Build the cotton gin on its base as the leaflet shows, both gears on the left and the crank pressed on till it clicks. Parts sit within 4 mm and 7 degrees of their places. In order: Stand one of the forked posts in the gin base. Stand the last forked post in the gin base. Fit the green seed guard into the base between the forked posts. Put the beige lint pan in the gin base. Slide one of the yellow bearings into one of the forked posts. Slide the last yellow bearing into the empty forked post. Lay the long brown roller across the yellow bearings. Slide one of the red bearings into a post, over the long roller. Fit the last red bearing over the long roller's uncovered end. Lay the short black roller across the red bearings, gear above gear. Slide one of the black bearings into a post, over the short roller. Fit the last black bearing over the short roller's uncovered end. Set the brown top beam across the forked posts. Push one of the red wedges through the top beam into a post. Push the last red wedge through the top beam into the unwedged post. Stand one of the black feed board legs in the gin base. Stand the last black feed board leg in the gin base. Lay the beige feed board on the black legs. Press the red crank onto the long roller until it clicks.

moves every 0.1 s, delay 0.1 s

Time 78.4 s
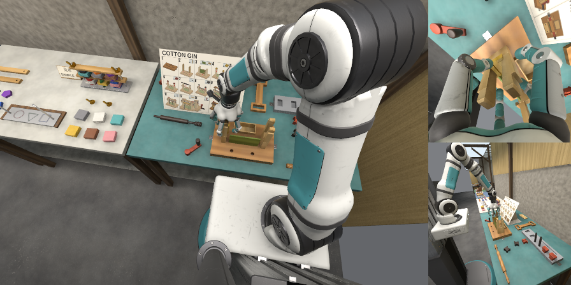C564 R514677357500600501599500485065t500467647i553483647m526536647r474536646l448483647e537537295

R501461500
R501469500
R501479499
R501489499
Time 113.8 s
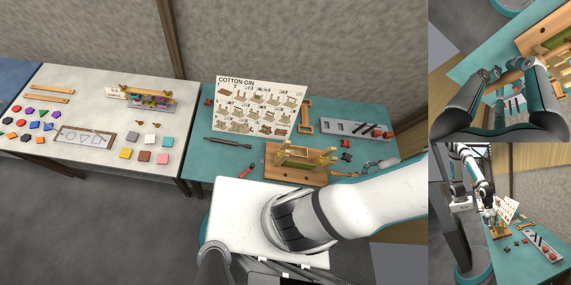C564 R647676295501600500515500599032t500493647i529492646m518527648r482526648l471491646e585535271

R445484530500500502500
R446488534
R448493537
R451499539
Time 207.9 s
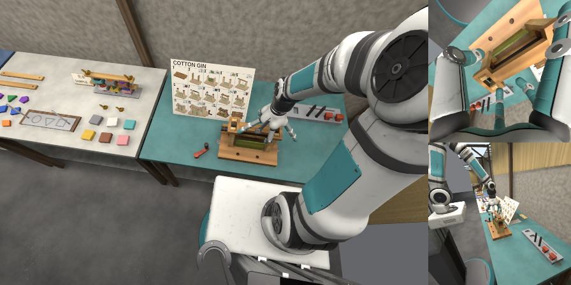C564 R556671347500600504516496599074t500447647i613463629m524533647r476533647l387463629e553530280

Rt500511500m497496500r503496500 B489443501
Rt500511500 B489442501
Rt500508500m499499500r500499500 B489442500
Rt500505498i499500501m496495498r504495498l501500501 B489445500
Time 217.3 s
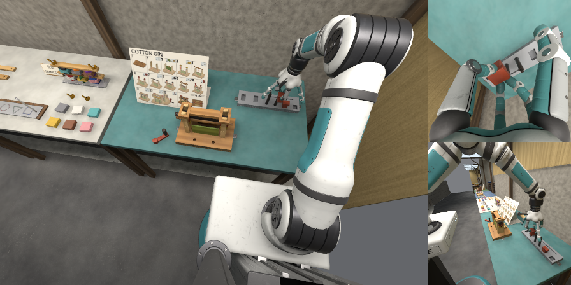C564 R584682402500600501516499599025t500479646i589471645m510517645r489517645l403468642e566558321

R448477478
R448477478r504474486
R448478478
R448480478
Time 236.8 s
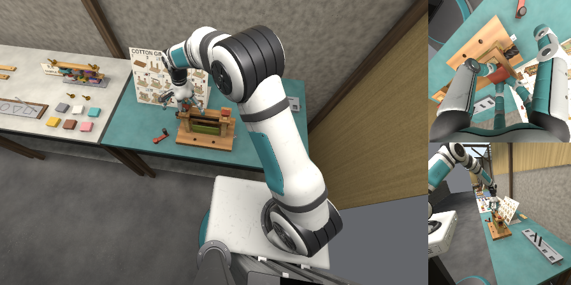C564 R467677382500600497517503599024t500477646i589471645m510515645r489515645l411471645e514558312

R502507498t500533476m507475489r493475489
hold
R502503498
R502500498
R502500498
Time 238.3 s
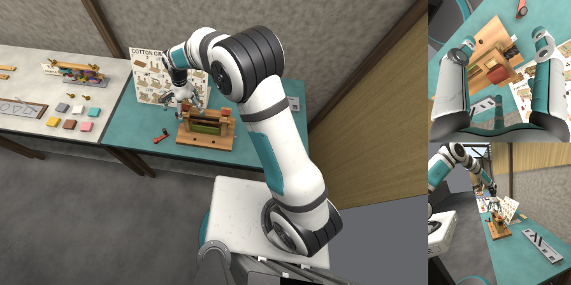C564 R467678381500600497517503599140t500419650i586472647m546560651r454562651l414472646e514558312

Rt500494497m504509496
hold
R501492499t500506499i497501500m498498499r501498499l504501500
R501481499t500510500i493502500m496495500r504495500l507502500
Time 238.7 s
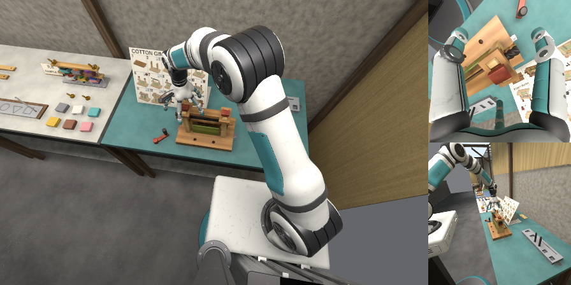C564 R467678381500600496517503599158t500410647i585472647m553572647r448572647l414472646e514558312

R506471499500499500500t500513500i491503500m494493500r505493500l510503500
R516465498501498500500t500510500i490503500m494492500r506492500l510503500
R533469500502497502500t500507500i490503500m494492500r506491500l510503500
R552480501502495503500t500505500i490503500m494491500r506491500l510503500
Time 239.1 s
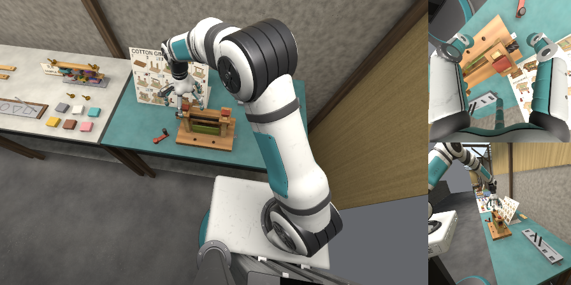C564 R470666381500600497515503599141t500423647i576476647m547565647r453565647l425475647e518552308

R564491503502494503500t500504500i490503500m494491500r506491500l511504500
R567498505503493503500t500504500i490503500m494491500r506491500l511504500
R566503507503493502500t500506500i490503500m494491500r507491500l511504500
R565506509504493502500t500507500i490503500m493491500r507491500l511504500
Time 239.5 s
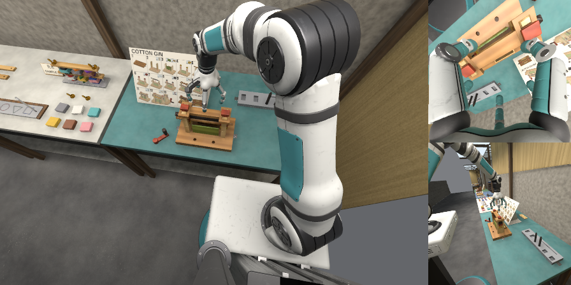C564 R496662383495600501506499600120t500429647i564479647m540554647r460554647l437480647e532543303

R564508512504493502500t500508500i490503500m493491500r507491500l511504500
R565509514504493502500t500508500i489504500m493491500r507491500l511504500
R564511516504493503500t500509500i489504500m493491500r507491500l511504500
R563513517504493502500t500509500i489504500m493491500r507490500l512503500
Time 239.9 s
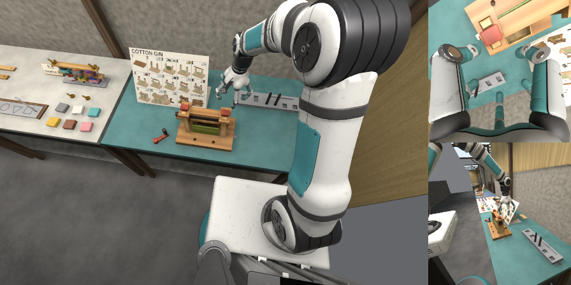C564 R524665389491599506495494600097t500438647i552483647m532544647r468544647l450484647e543542304

R561514519504493502500t500509500i489504500m493490500r507490500l512503500
R560515522504493502500t500509500i489504500m493490500r507490500l512504500
R560516524504493502500t500510500i488504500m493490500r507490500l511504500
R559518525505493502500t500511500i488504500m493490500r507490500l511504500
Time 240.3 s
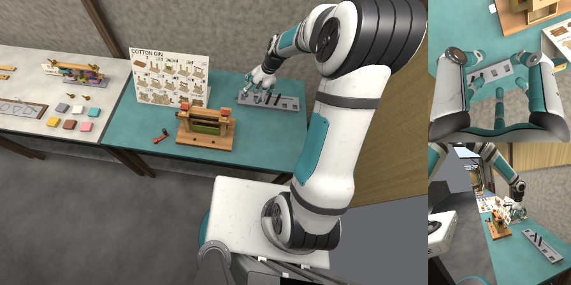C564 R551672398486598510485488598071t500450647i539487647m524533647r477532647l463488647e555547312

R557520527505494501500t500511500i488504500m493490500r507490500l511504500
R555521528505494501500t500511499i488503499m493491499r504495499l506502499
R549523527504494501500t500511499i493502499m496495499r504495499l506502499
R542524524504495501500t500512500i495501500m497496500r503496500l504501500
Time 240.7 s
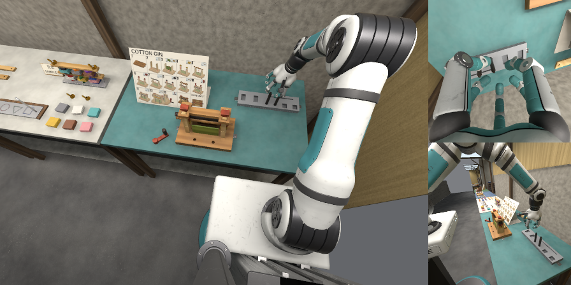C564 R576681411481597515476481595044t500463647i526492647m516522647r484522647l475492647e568559322

R530521518503497501500t500511500i498501500m499498500r502497500
R517515510502498500500t500502499i493502498m496494498r504495498l506502498
R507509504t500511494i481506489m488484489r512483489l519506489
R502504500501500500500t500502500i501500500m500501500r500499500l499500500
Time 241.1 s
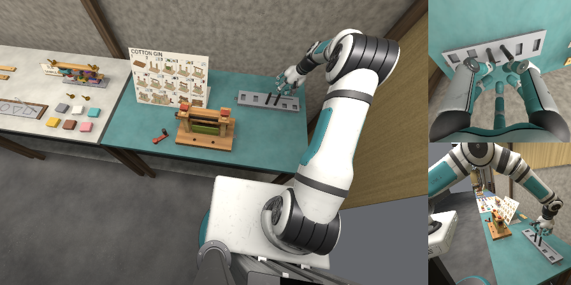C564 R590691419479596517470477593030t500475646i520493647m513517647r487518647l479493647e576572328

Rt500504499i497501498m498497498r502497498l504501498
Rt500509497i490504494m494491494r507491494l510504494
R500499500t500497502i506498503m504505503r496505503l494498503
Rt500496502i506498503m504505503r497505503l494498503
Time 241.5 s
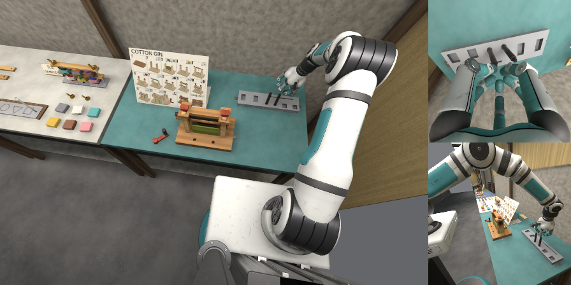C564 R590692419479596517470477593013t500481644i512496642m507510642r492510642l488496642e576573329

Rt500494504i511497505m506509505r494509505l489497505
hold
hold
hold
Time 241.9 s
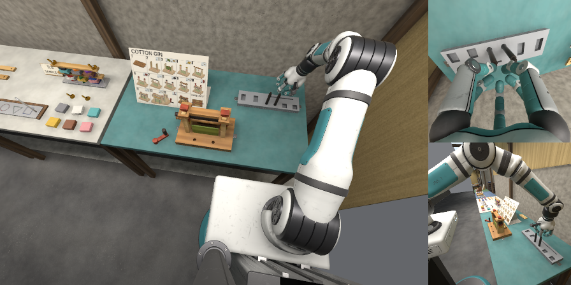C564 R590692420479596518470477593026t500477647i519493646m512517646r488517646l481493646e576573329

hold
R500509499
R501520499
R501527499
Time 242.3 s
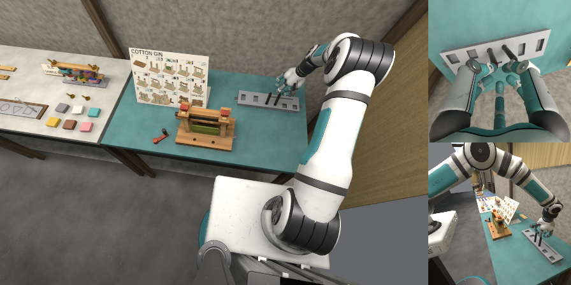C564 R590693420479596518470477593028t500478647i520493646m512518647r488518647l480493646e577574330

R501527498
R500521498
R500512499
R500505499
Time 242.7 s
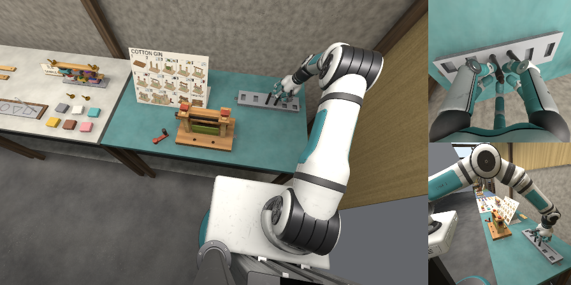C564 R591706419479596517470477593028t500478647i520493646m512518647r487518647l480493646e578581333

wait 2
Rt500502500i499501501m499498500r501498500l500500501
Rt500506500i496502501m497496500r503496500l503501501
Ri495502500l504502500
Rt500506500i494502500m497496500r503495500l505502500
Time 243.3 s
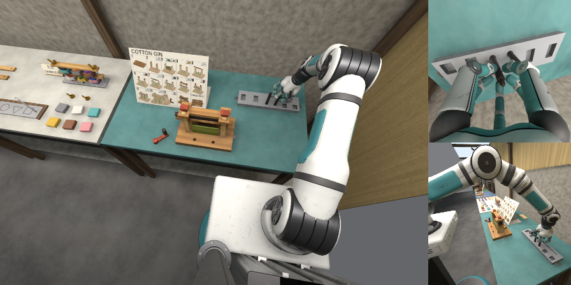C564 R591706420479596518470477593024t500480647i520494647m512516647r488516647l480493647e578582333

Rt500506500i494502500m497495500r503495500l506502500
Rt500506500i494502500m497496500r503495500
Rt500501499i495502499m499499499r502497499l506502499
Rt500507496i490503494m494492494r506492494l509503495
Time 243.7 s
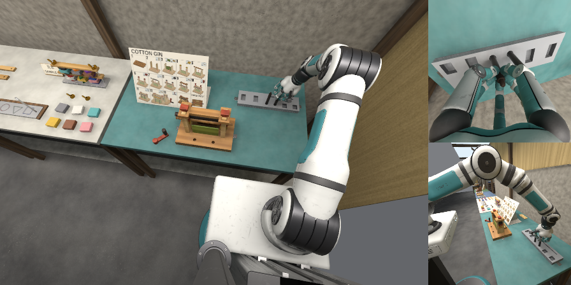C564 R591706420479596518470476593014t500486648i514496648m509513648r491512648l485495647e578582333

Rt500518489i476507483m485479483r515480483l522507484
Rt500526482i466511471m479471473r521471472l532510473
Rt500527480i464512468m478469470r522470469l534511470
Rt500527480i464511468m479469469r522470468l534511470
Rt500527480i464511467m478469468r523469467l534511469
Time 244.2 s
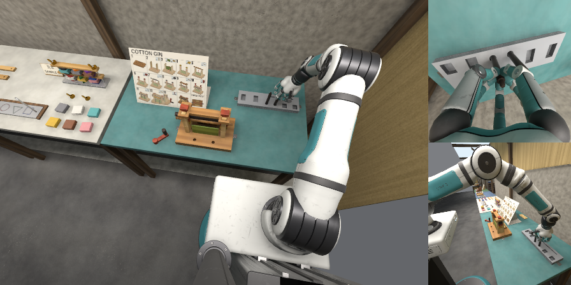C564 R591706420479596517470477593010t500488646i512497646m508511646r492511646l488496646e578582333

Rt500527479i464511466m478469467r523469466
Rl535511468
R500497499i463512466m478468467r523468466
R500491499t500528478i463512464m478467465r524468464l536511467
R500482499m477467464r524467463
R500473499i462512463l536511466
